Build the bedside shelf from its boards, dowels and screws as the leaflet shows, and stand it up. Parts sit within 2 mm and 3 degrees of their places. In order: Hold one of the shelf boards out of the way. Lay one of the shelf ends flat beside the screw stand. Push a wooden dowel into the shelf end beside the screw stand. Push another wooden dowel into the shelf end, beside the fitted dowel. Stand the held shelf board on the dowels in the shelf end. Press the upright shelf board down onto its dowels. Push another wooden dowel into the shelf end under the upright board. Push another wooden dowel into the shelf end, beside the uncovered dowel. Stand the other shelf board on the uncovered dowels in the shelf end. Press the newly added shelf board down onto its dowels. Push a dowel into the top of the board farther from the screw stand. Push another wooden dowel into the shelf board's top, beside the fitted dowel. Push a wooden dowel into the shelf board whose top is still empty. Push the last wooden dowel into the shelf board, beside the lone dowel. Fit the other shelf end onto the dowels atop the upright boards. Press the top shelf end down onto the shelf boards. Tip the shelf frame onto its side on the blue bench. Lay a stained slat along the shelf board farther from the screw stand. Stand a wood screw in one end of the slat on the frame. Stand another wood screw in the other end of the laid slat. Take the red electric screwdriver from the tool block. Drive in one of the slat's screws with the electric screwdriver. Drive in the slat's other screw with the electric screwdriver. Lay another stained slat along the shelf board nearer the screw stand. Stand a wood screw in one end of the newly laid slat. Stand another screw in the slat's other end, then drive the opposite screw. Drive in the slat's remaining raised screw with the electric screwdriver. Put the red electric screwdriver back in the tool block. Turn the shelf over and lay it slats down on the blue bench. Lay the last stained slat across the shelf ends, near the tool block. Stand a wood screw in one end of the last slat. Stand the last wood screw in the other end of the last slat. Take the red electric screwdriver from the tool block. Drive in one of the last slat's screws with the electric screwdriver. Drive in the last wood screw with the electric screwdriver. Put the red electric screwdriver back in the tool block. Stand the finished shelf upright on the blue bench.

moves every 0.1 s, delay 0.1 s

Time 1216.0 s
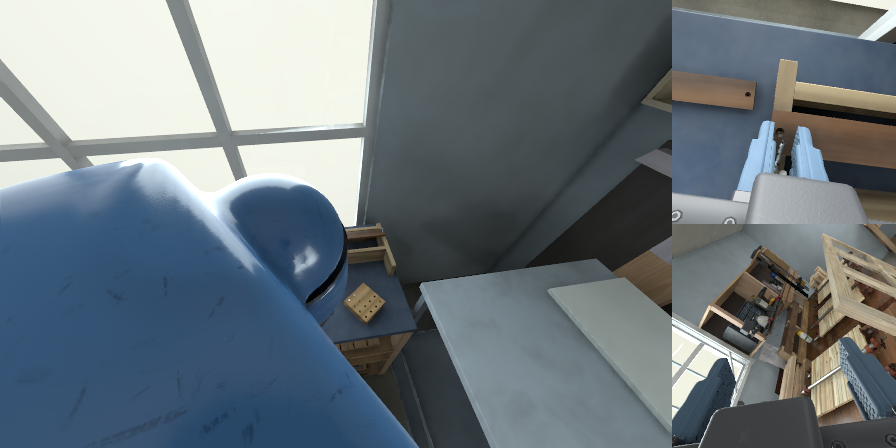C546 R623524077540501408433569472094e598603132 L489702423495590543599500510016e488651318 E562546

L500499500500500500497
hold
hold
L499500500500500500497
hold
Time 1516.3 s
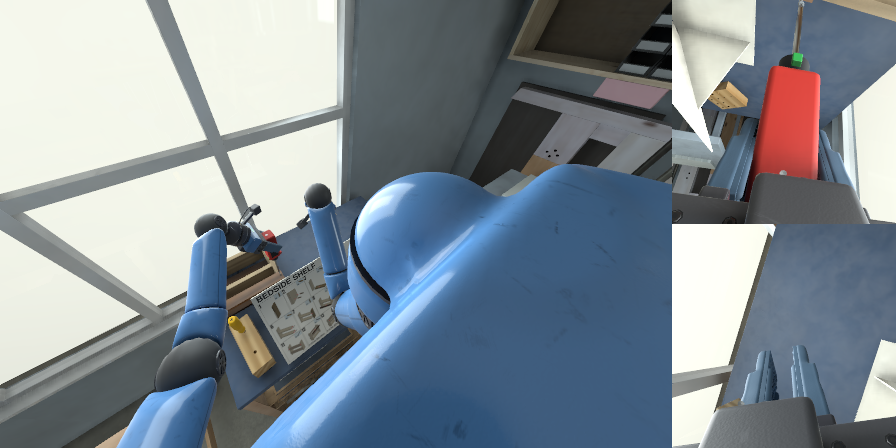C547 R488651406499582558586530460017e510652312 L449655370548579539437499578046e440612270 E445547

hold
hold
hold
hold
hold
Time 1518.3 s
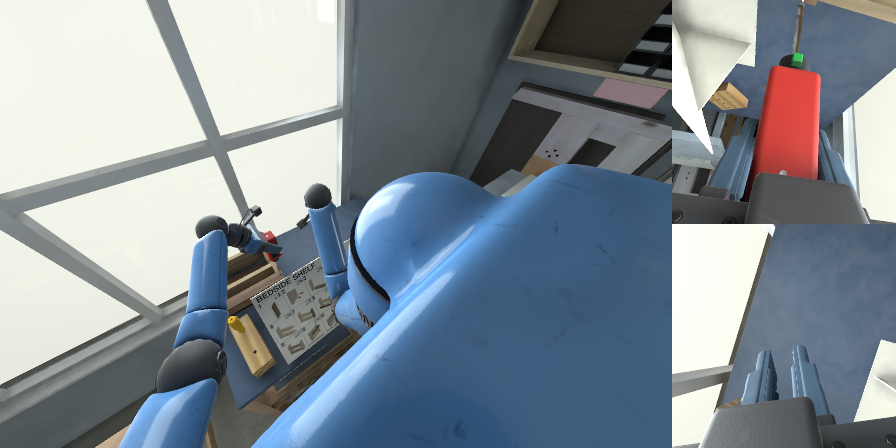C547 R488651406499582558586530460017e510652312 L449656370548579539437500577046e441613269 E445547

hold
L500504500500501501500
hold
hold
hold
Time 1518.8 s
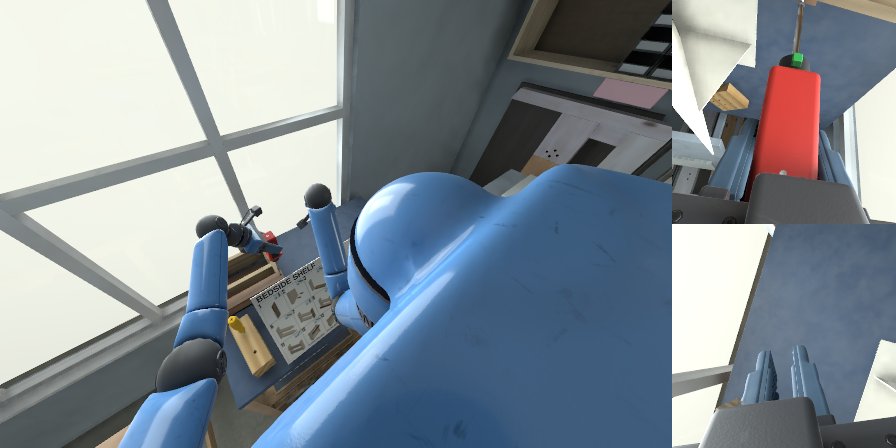C547 R488651406499582558586530460017e510652312 L449656370548579539437500578046e441613270 E445547

hold
hold
L499506500
L499508500
L499509500
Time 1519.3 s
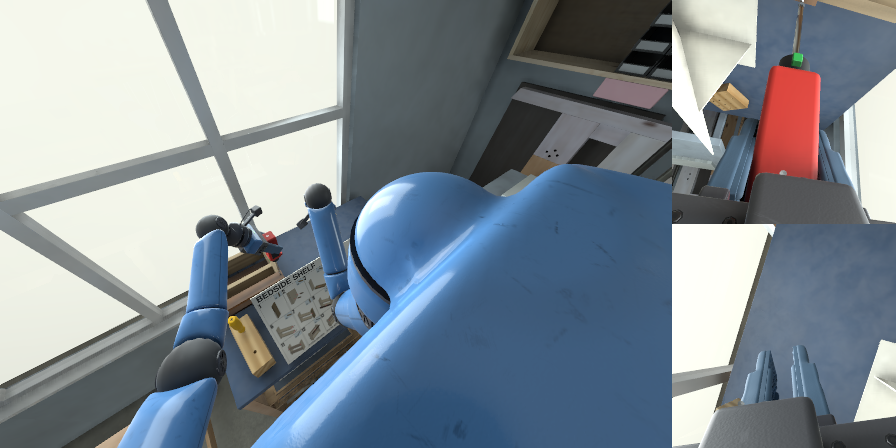C547 R488651406499582558586530460017e510652312 L449656370548579539437500578046e441613270 E445547

L499510501
hold
L499511501
L499511501
L499512501
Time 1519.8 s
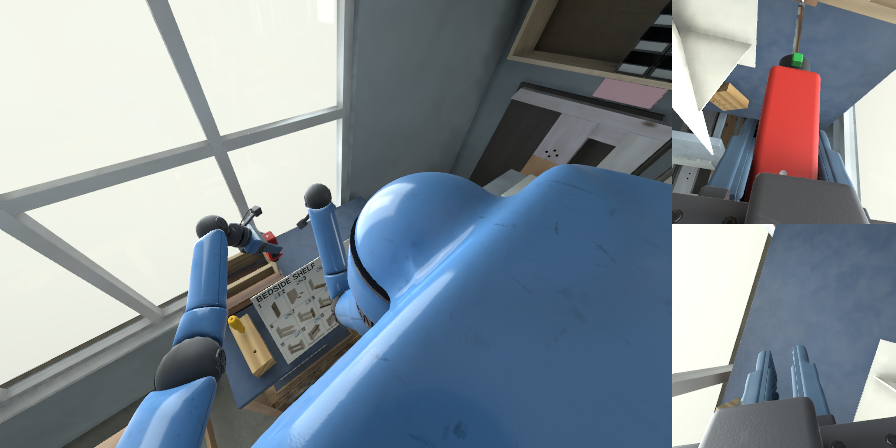C547 R488651406499581558586530460017e510652313 L449656370548579539437500578046e440612271 E445547

L499512501
L499513501
L499513501
L499514501
L499514501
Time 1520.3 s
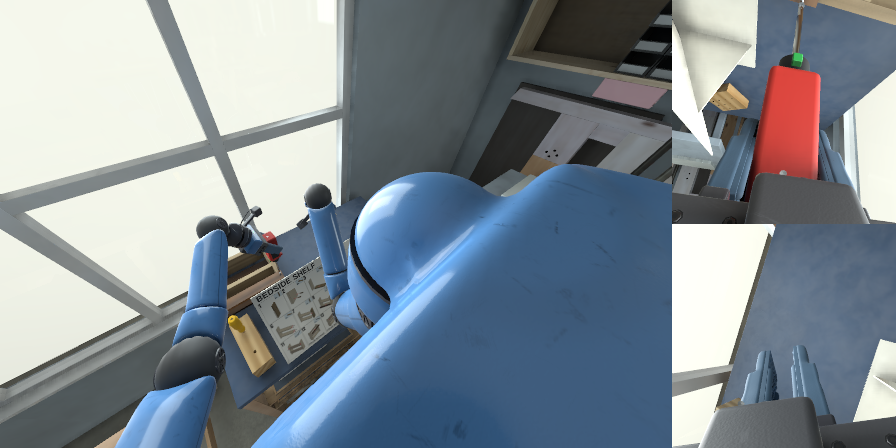C547 R488651406499581558586530460017e510652313 L449657370548579539437501578046e440611271 E445547

L499514501
L499515501
L499515501
L499515501
L499516501
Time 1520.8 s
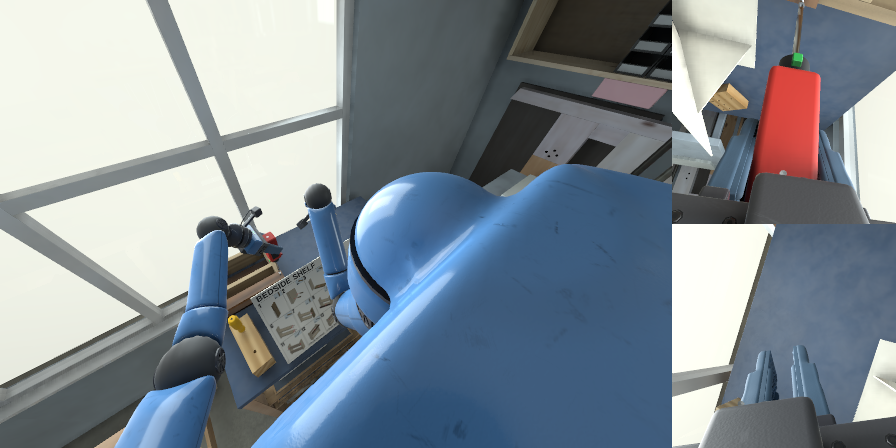C547 R487651406499581558586530460017e510652313 L449657371548579539437501577046e440611271 E445547

L499516501
L499517502
hold
hold
L499516501
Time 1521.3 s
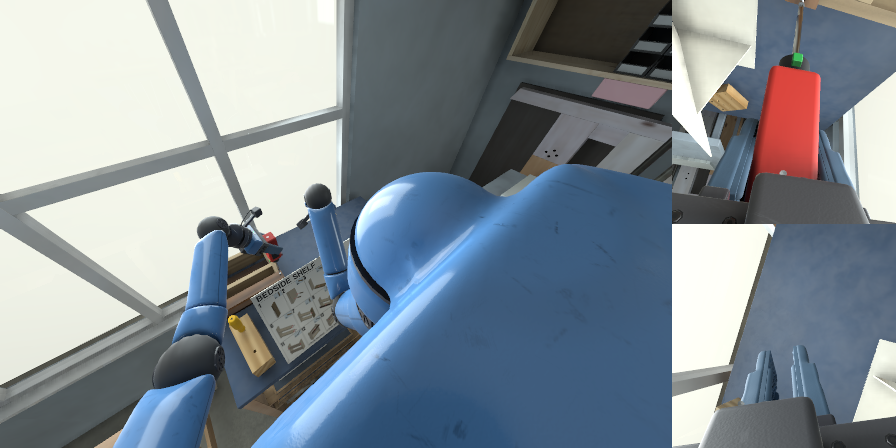C547 R487651406499581558586530460017e510652313 L448658371548579539437501577046e440611272 E445547

L499516501
hold
hold
L499516501
hold
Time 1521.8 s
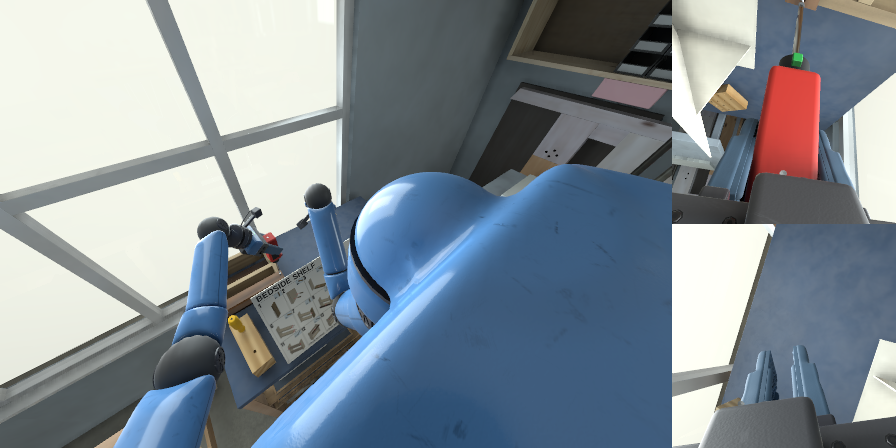C547 R487651406499581558586530460017e510652313 L448658371548579539436501577046e440611271 E445547

hold
hold
L499515501
hold
L499515501
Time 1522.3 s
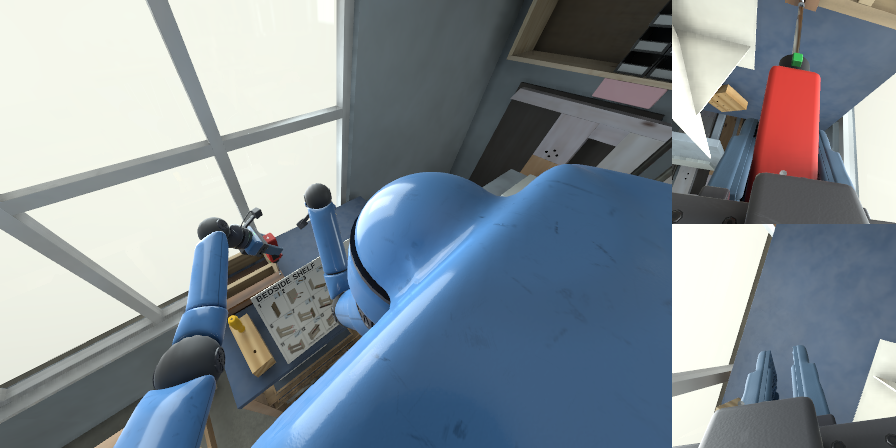C547 R487651406499581558586530460017e510652313 L448659371548579539436501577046e440611271 E445547

hold
hold
L500515501
hold
hold
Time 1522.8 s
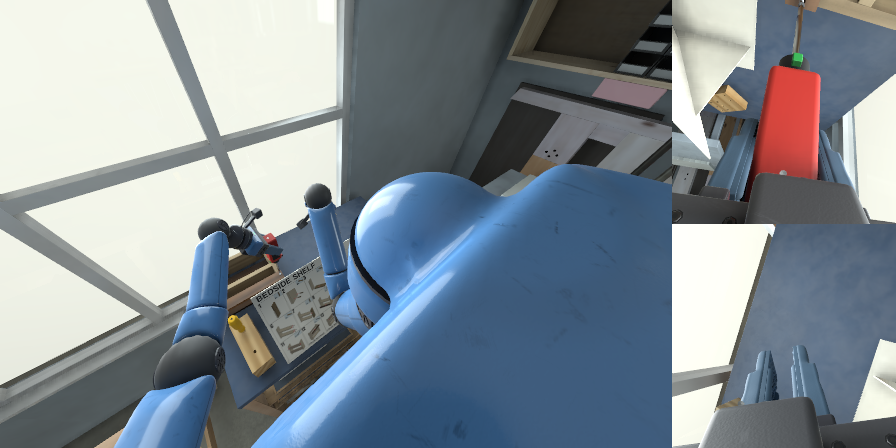C547 R488651406499581558586530460017e510652313 L449659371548579539436501577046e440611271 E445547

L499515501
hold
hold
hold
hold
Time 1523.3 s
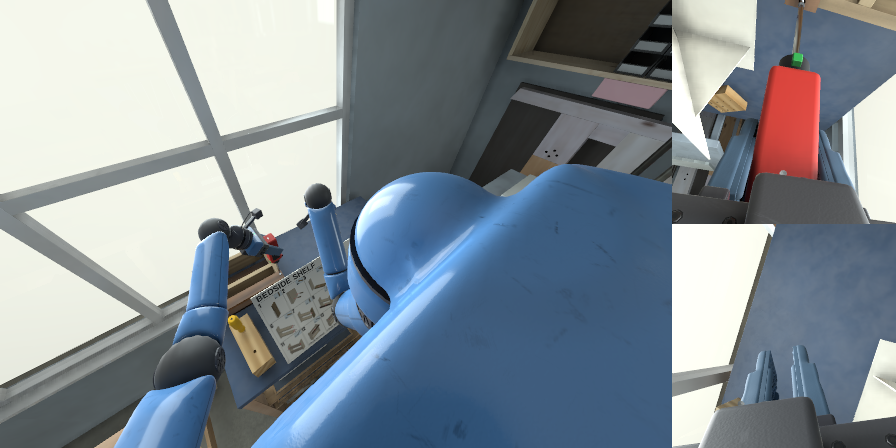C547 R487651406499581558586530460017e510652313 L449659371548579539436501577046e440611271 E445547

hold
L499514501
hold
L499514501
hold
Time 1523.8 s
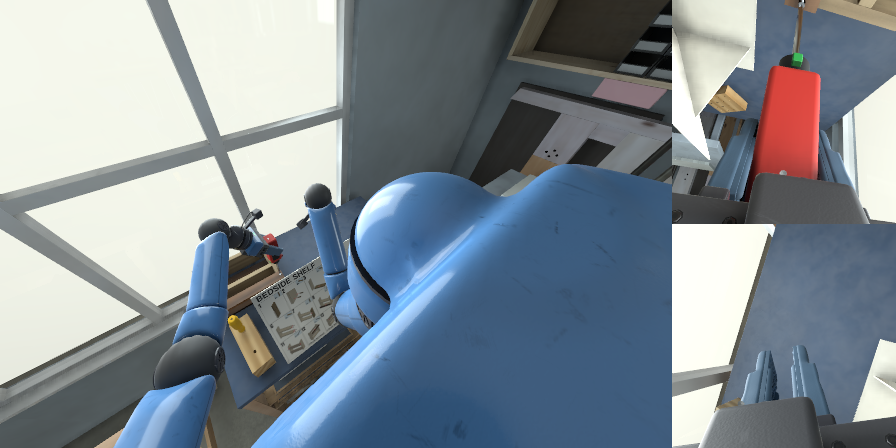C547 R487651406499581558586530460017e510652313 L449660371548579539436501577046e440611271 E445547

hold
hold
hold
hold
L500515501
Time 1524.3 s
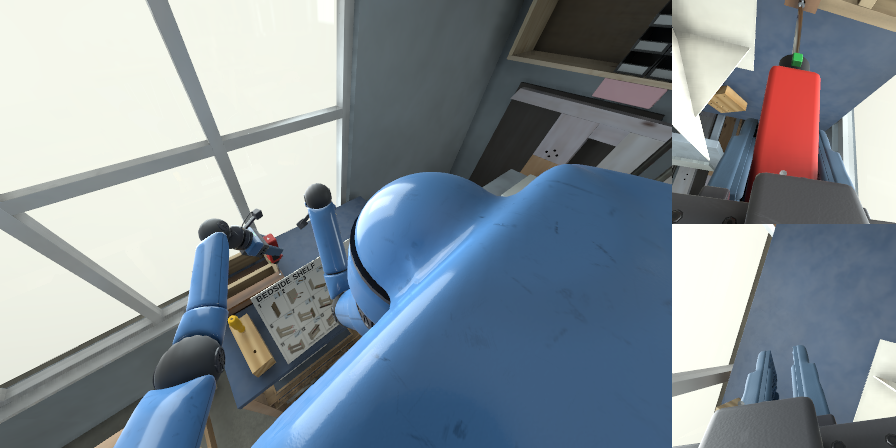C547 R488651406499581558586530460017e510652313 L449660371548579539436501577046e440611271 E445547

L500517501
L499518501
hold
hold
L500518501
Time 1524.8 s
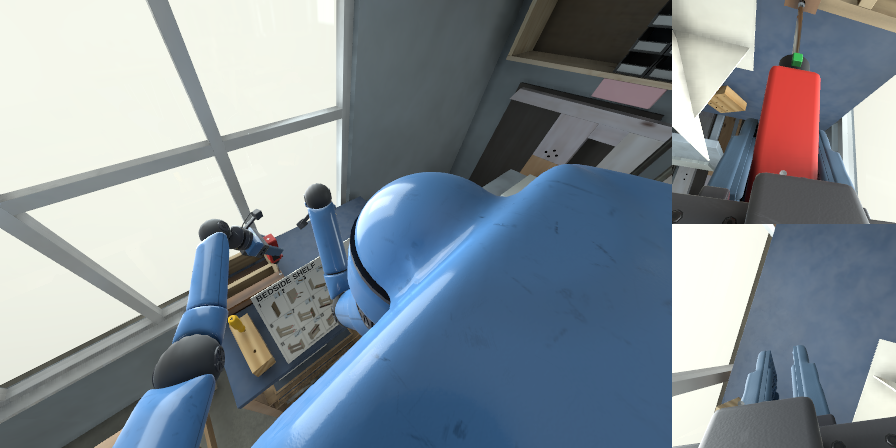C547 R487651406499581558586530460017e510652314 L448660371548579539436501577046e440611272 E445547

hold
hold
hold
hold
L499517501
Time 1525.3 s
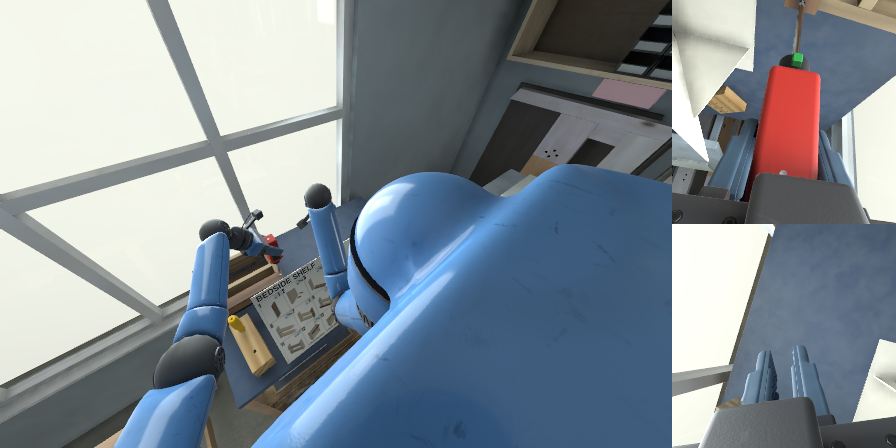C547 R487651406499581558586530460017e510652313 L448660371548579539436501577046e440611272 E445547

L499517501
hold
L500517501
hold
L500517501
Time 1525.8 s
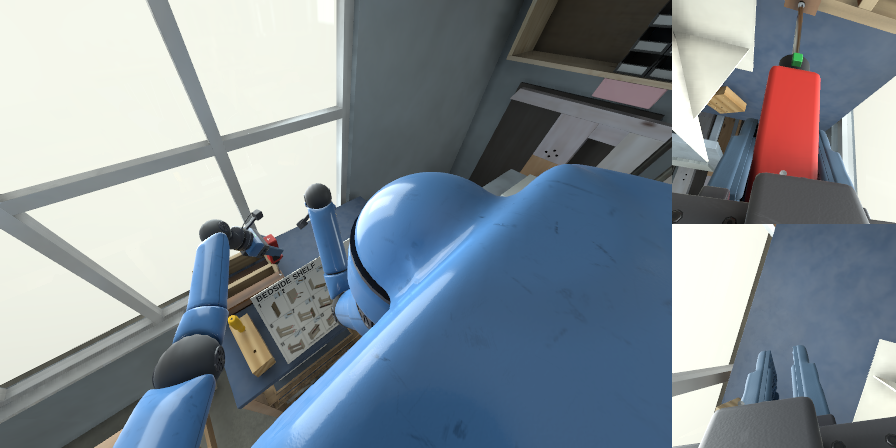C547 R487651406499581558586530460017e510652313 L448661371548579539436501577046e440611272 E445547

hold
L499517500
hold
L499518501
hold
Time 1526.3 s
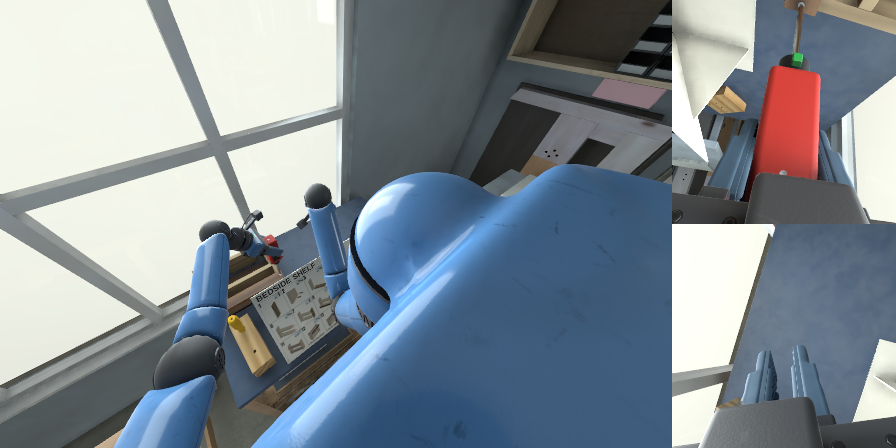C547 R487651406499581558586530460017e510652313 L448661371548579539436501577046e440611272 E445547

hold
hold
hold
hold
L500517500
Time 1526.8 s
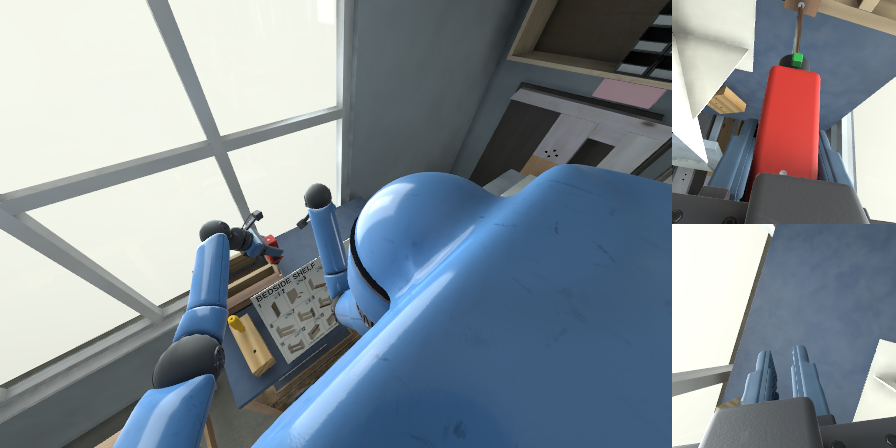C547 R487651406499581558586530460017e510652313 L448661371548579539436501577046e440611272 E445547

hold
hold
hold
L500519501
L500520501
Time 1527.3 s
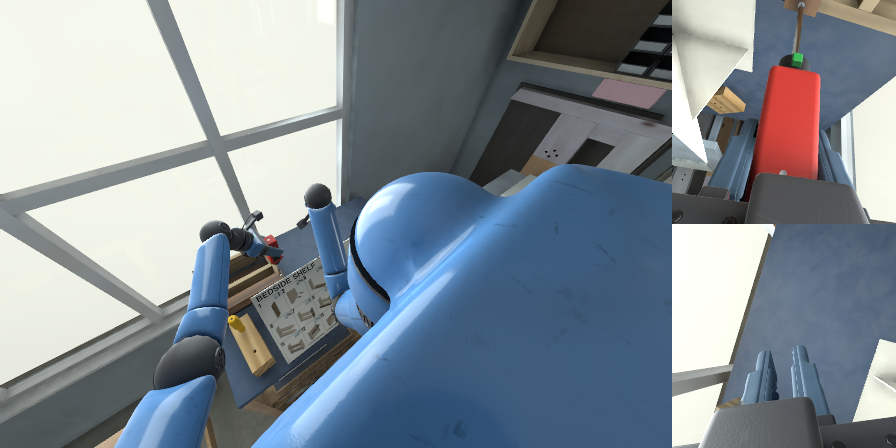C547 R487651406499581558586530460017e510652313 L448661371548579539435501576046e440611272 E445547

hold
hold
hold
L500514500
L500509500
L500503499
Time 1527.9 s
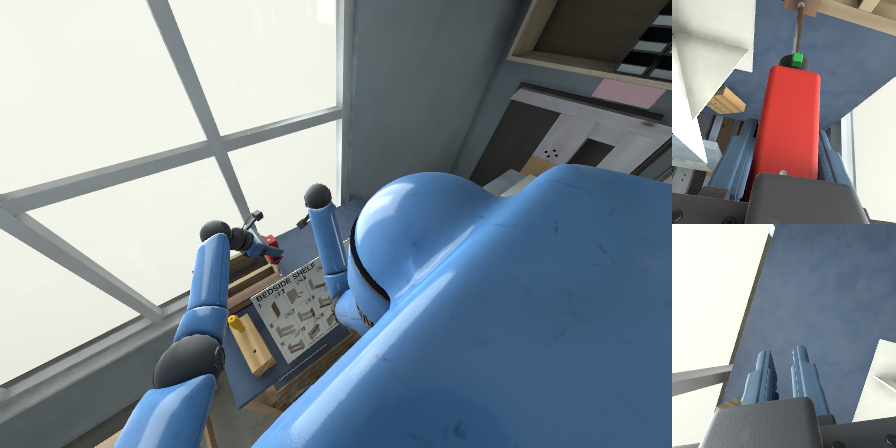C547 R487651406499581558586530460017e510652313 L448661371548579539436501576046e440611271 E445547

L500496498
L500488499
L500479499
L500475499
L501478498
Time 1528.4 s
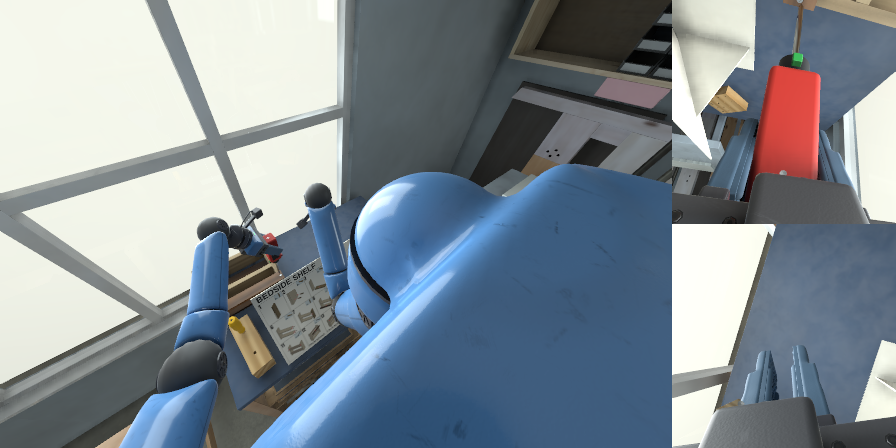C548 R488651405499582558587530459017e511651312 L449657369548579539437500578046e441613268 E445547

L501487499
L500496500
hold
hold
hold
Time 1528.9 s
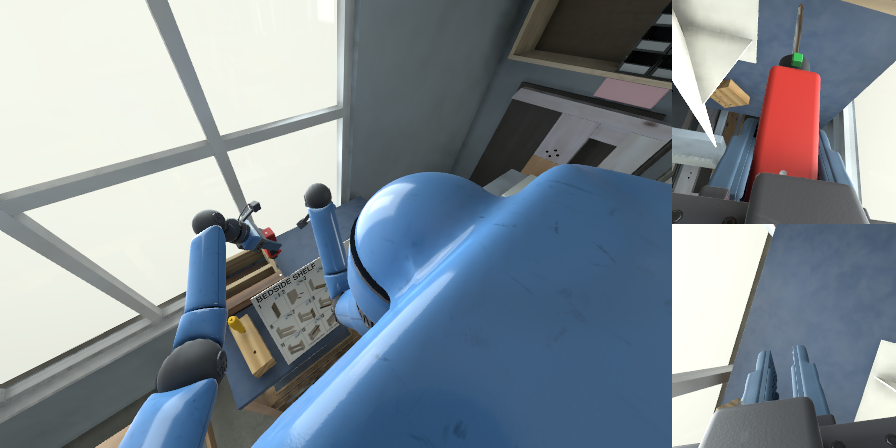C547 R488651406499582558586530459017e510652312 L449651369548579539437500578046e441613269 E445547

hold
L487496493502498497500
L473493486504496494500
L465492480505495494500
L462491477505494495500
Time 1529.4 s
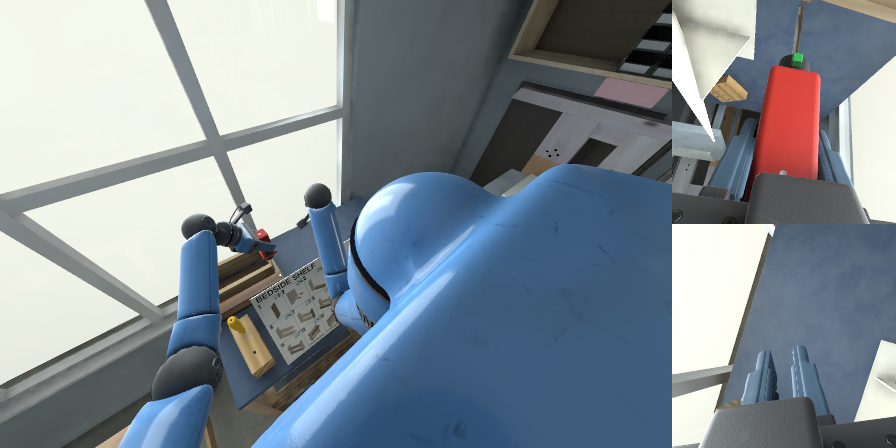C547 R488651405499582558586530459017e510652312 L443650366550576542435500576046e437617265 E445547

L461492473505494496500
L462492469504495497500
L464494466503495499500
L465495464501495500500
L468498461500495502500
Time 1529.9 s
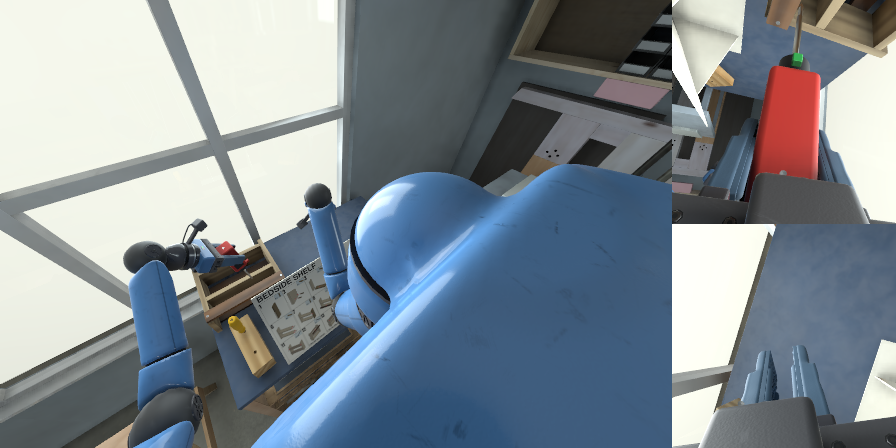C547 R488651406499582558587530459017e511652312 L422646351549569554427498568046e430629251 E445547

L470501459499494503500
L476505455497494504500
L484508452496495505500
L497512451495496505500
L510515453494498504500
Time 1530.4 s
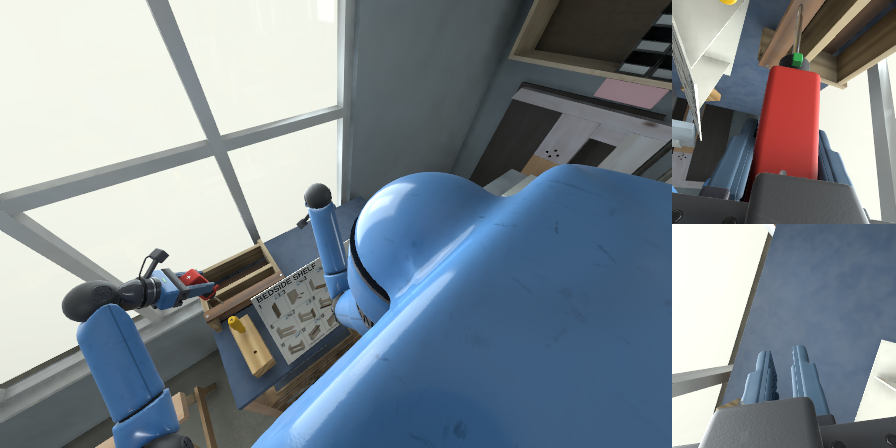C547 R488651406499582558587530459017e511652312 L408647327538573557420495560046e429640236 E445547

L523515458494501502500
L532514462495503501500
L538513467496504500500
L540512472498505498500
L537516482499505498500
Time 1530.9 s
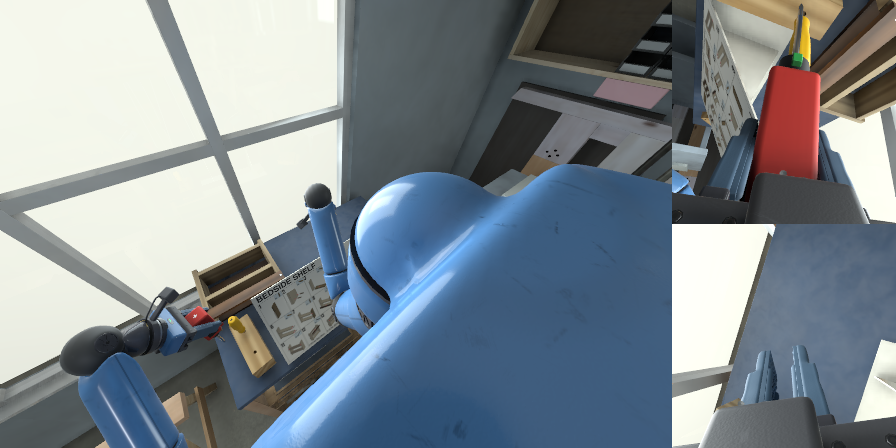C547 R488651406499582558586530459017e510652312 L420655304535579550421497561046e440651221 E445547

L532521494499504498500
L523523505
L515522510
L508513508
hold
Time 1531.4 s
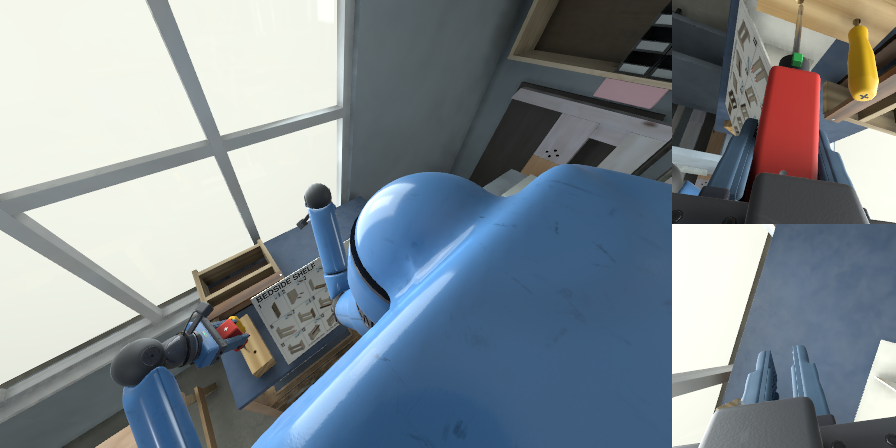C547 R488651406499582558586530459017e510652312 L435666302540579547424500565046e449655213 E445547

hold
hold
L500501499
L501504500
L502505501
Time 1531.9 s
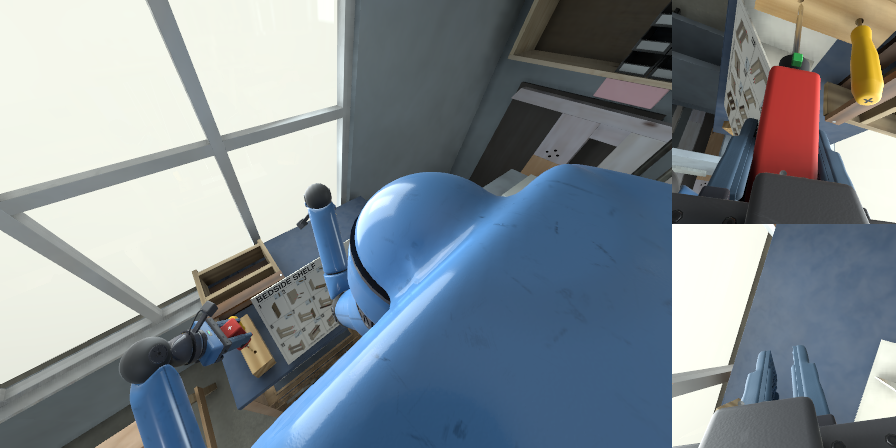C547 R488651406499582558586530459017e510652312 L436668303540579547424500565046e449655213 E445547

L502504501
L501502500
hold
L500503499
L500506499
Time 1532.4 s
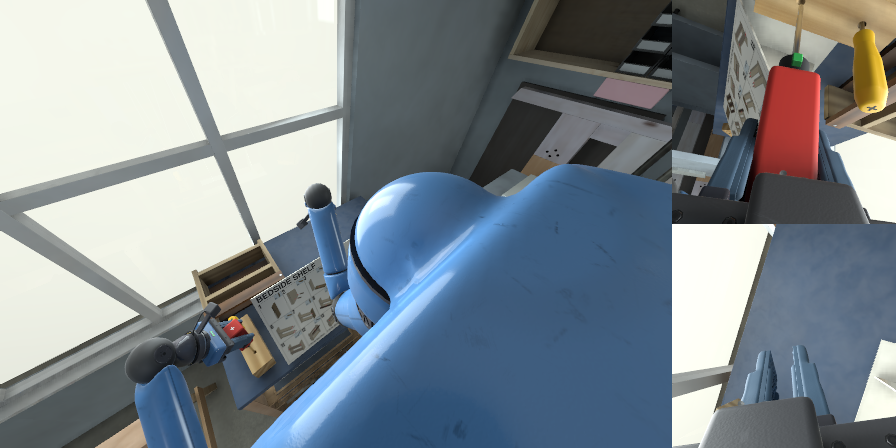C547 R488651406499582558586530459017e510652312 L437670303540579547424500565046e450655212 E445547

L500507499
L500507500
L500504500
hold
hold
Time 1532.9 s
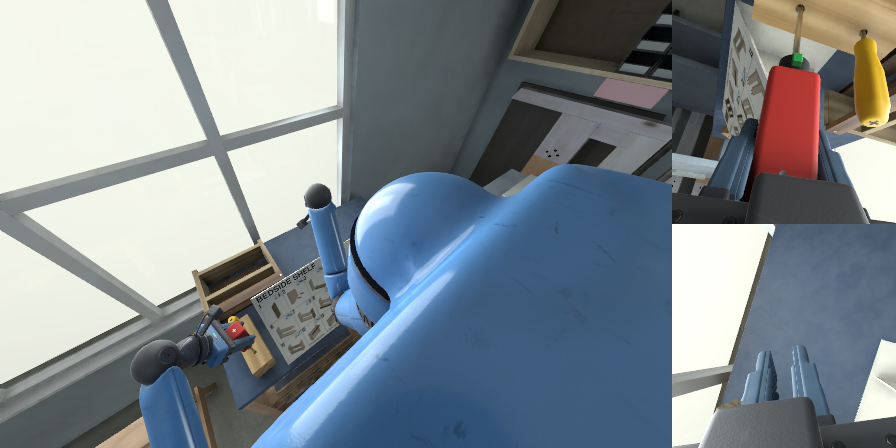C547 R488651406499582558586530459017e510652312 L437674303540579547424500565046e450655211 E445547

L500506499
L500514499
L500517500
L500516500
L500517499
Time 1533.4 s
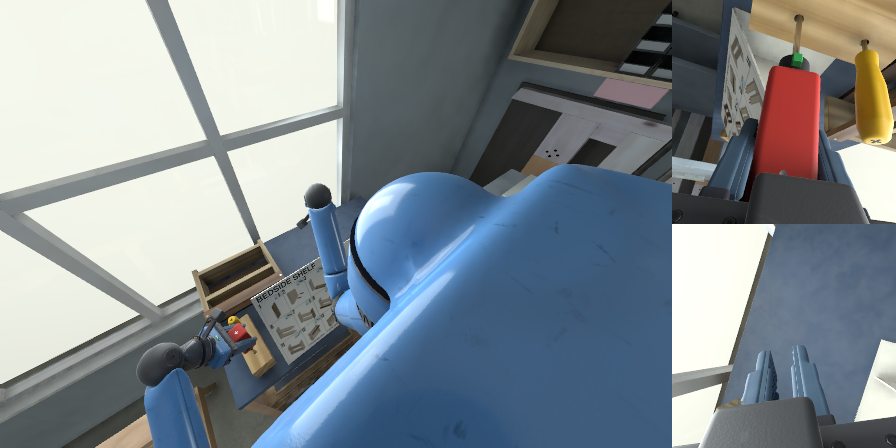C547 R488651406499582558586530459017e510652312 L437679303540579547424500565046e451656209 E445547

L500516499
L500512500
L500508500
hold
hold
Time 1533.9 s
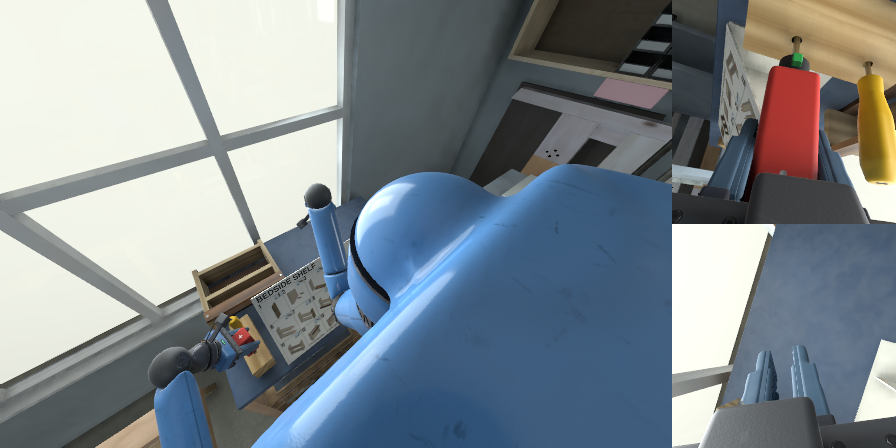C547 R488651406499582558586530459017e510652312 L437687303540579547424500565046e452656208 E445547

hold
L500500500500500500520
hold
hold
hold
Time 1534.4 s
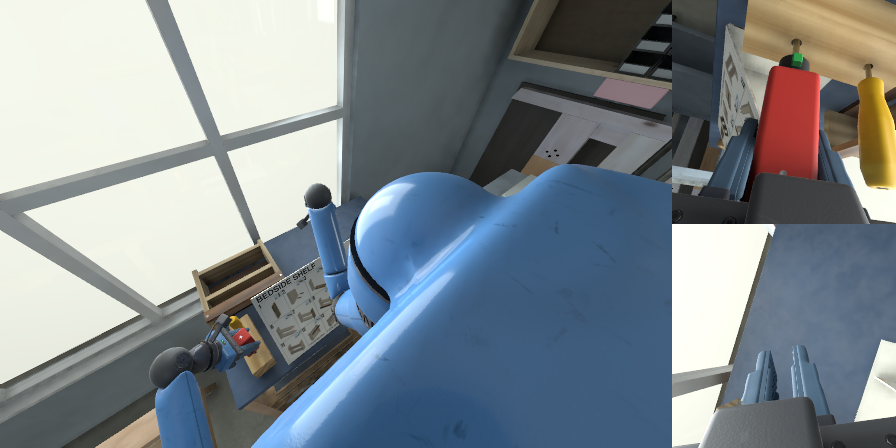C547 R488651406499582558586530459017e510652312 L437687303540579547424500565049e452656208 E445547

hold
hold
L497493496
L491482489
L488476485
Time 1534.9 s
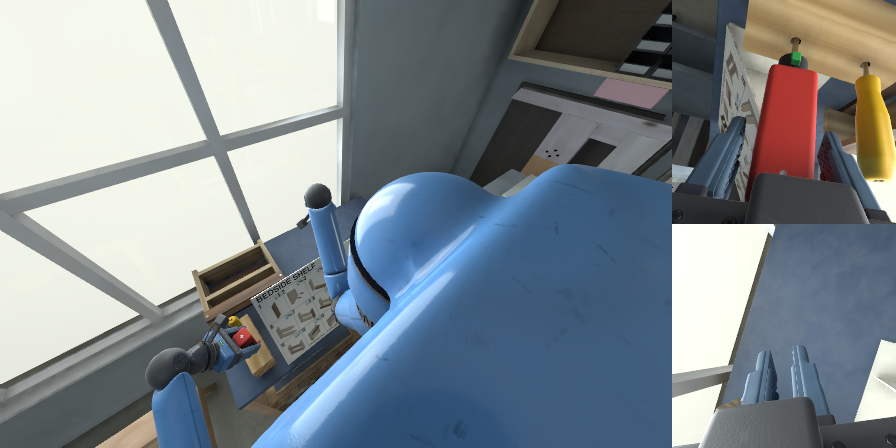C547 R488651406499582558586530459017e510652312 L435685302540579547424500565066e452656207 E445547

L487474484
L490480488
L495491495
L499498499
hold
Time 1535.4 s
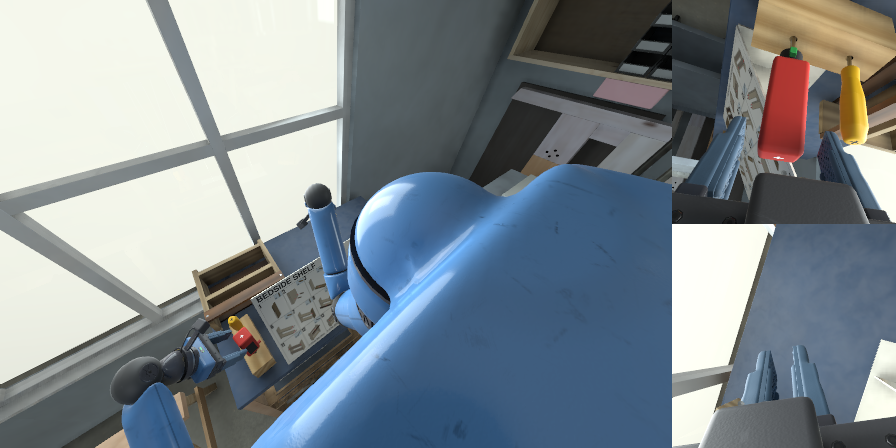C547 R488651406499582558586530459017e510652312 L430675296540579547424500565066e451656207 E445547

hold
hold
R486506500498501502525 L500487495503500503500
R471514500495502505500 L498474491507498506500
R462518499493502506500 L492467492510497507500
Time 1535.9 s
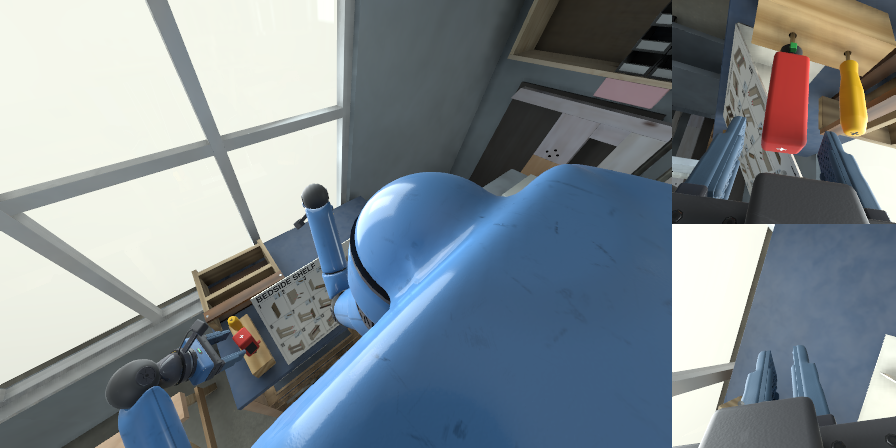C547 R483653406498583556585531458017e510651312 L430671295537578550424495565066e451656206 E445547

R458519497492503506500 L485465496510496507500
R455520494491503506500 L475471505507495506500
R454521491491503505500 L466479513504495504500
R454521488490504505500 L463485516502495502500
R454521486490504504500 L465487515501495502500
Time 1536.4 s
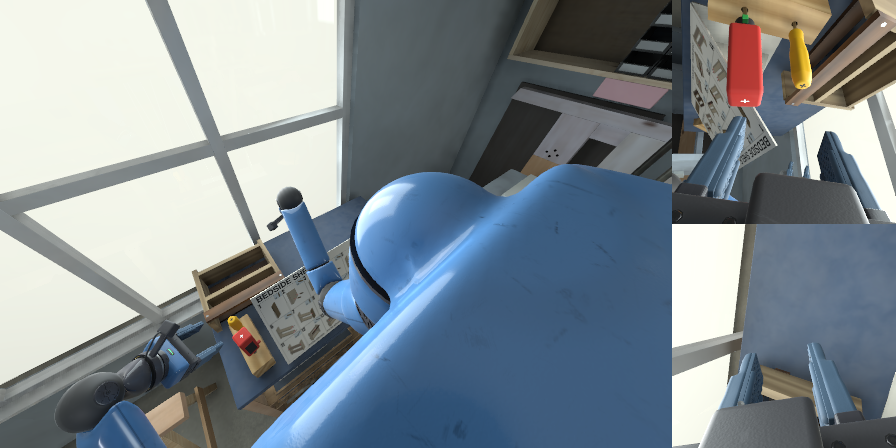C547 R459665403492590542579531447042e501648317 L417656297524574563420478556066e448656208 E445547

R455520483490505503500 L471486511502496502500
R456519479490505503500 L478486506503497503500
R458518475491505502500 L488491502
R460517473491505501500
R462517471490505501500 L500500499500499500500
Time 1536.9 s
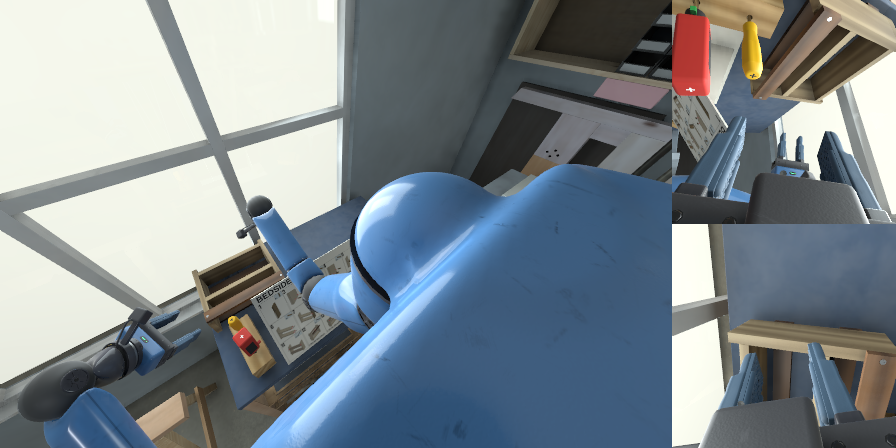C547 R435676391491596525572523434042e491644319 L405650301518573566418474551066e440653214 E445547

R463517469490506500500 L500500500
R465516468491506499500
R467515466492506498500
R470514466492506498500
R475512467493506498500
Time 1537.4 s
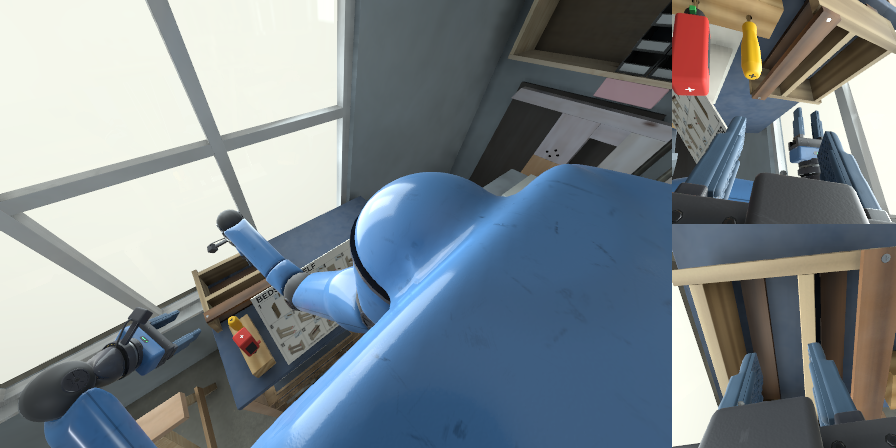C547 R415686373496600509564509423042e480639318 L405650301518573566418474550066e440653214 E445547

R480509470494505497500
R484507476495504497500
R492504486
hold
hold
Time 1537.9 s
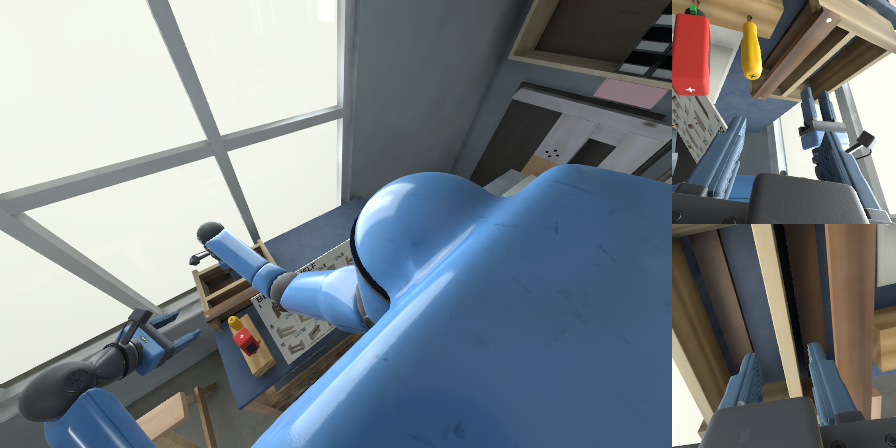C547 R406690361500600500558500419042e472635316 L405650301518573566418474550066e440653215 E445547

hold
hold
R499509500
R499518499
R499520499
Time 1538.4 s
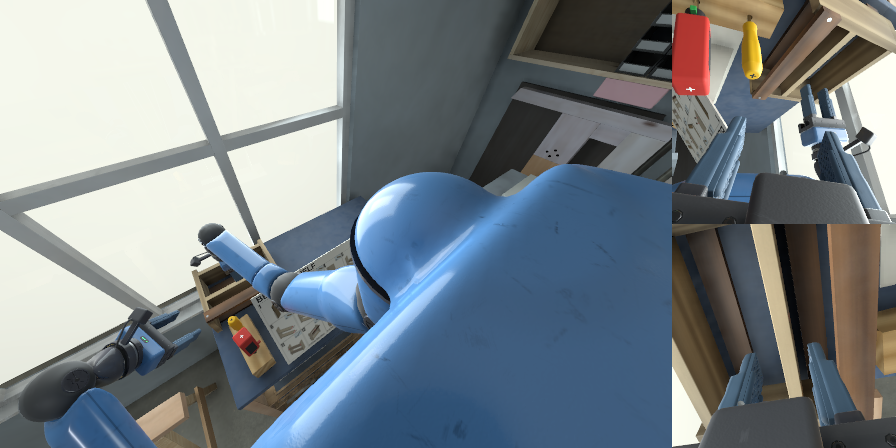C547 R406693361500600500558500419042e472635316 L405650301518573566418474550066e440653214 E445547

R499520500
R499520500
R500519500
R500518500
R500518500
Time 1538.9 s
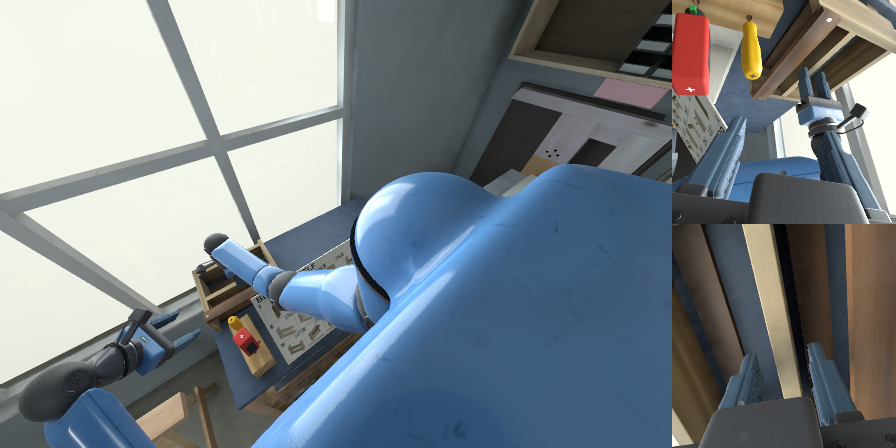C547 R406704361500600500558500419042e471634316 L405650301518573566418474550066e440653214 E445547

R500518500
R500518500
R500518500
R501517499
R500509500
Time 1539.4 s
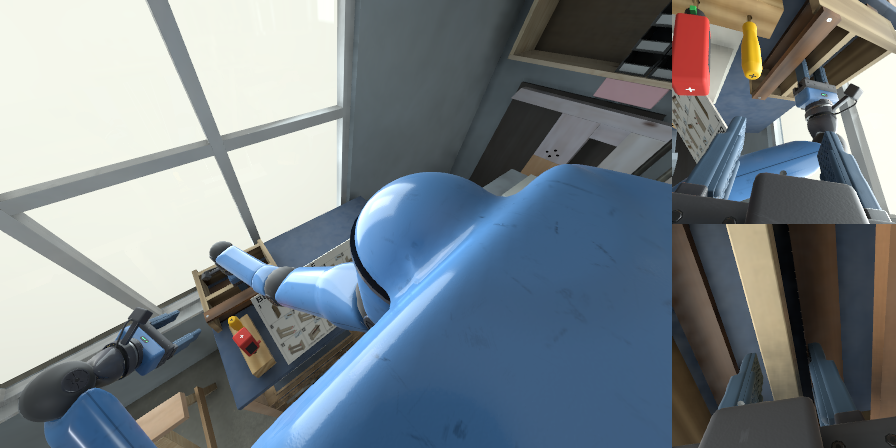C547 R406715361500600500558500419042e469631318 L405650301518573566418474550066e440653214 E445547

R500502500
hold
R501500499500501500460
R501500500500501500460
R500500500500500500460
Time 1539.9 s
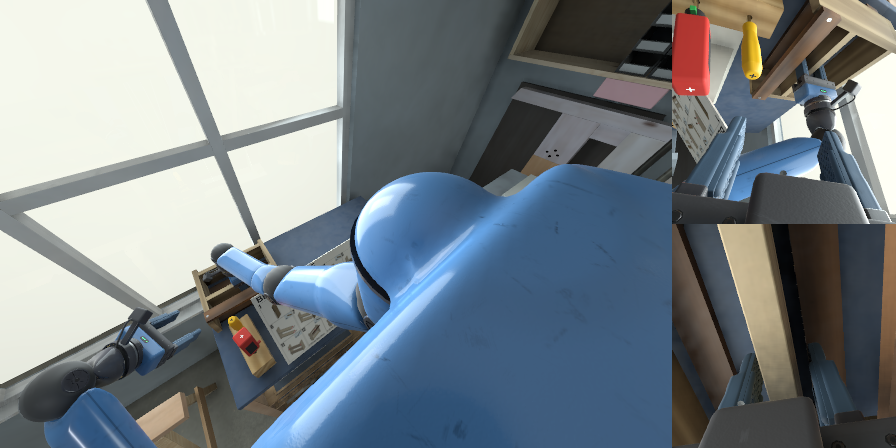C547 R406716361500600500558500418042e468630318 L405650301518573566418474550066e440653214 E445547

hold
hold
R500500500500500500470
R500499500
hold
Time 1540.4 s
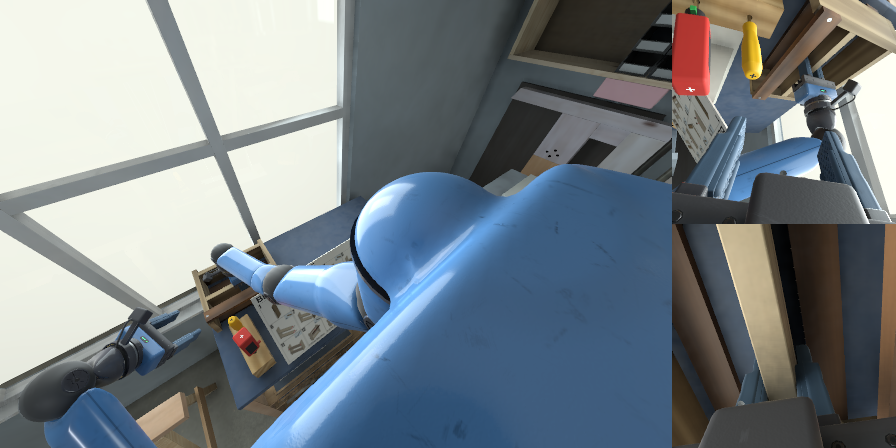C547 R406716361500600500558500418022e468630319 L405650301518573566418474550066e440653214 E445547

R500498500
R500492500
R500485500
R499479501
R498478501
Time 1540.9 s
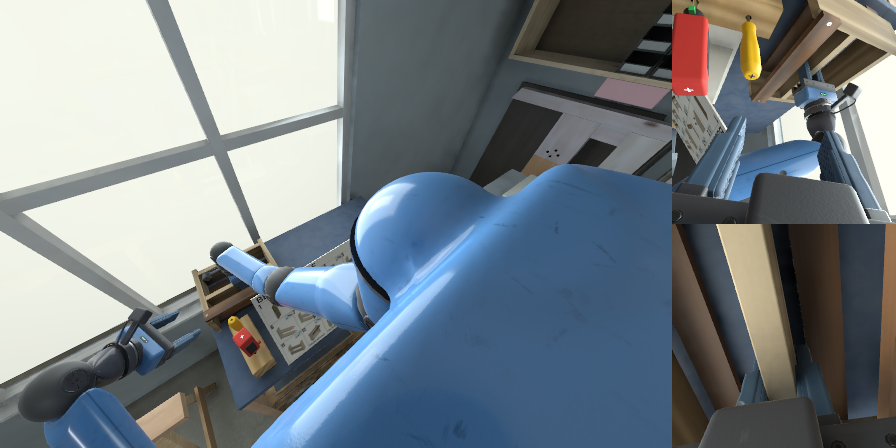C548 R407713360501600499558499418022e469631317 L406650301518573566418474551066e441653214 E445547

R499481500
hold
hold
R500497500
hold
